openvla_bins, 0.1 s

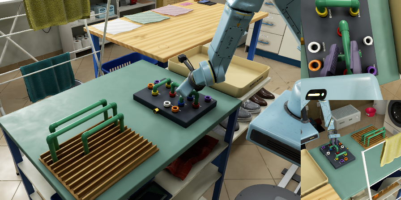R 134 -61 1025, -35 16 92, 65 -67 36, 26. Camera 612, 0 -84 -54

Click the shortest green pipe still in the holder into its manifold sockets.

119 123 115 129 123 125 93
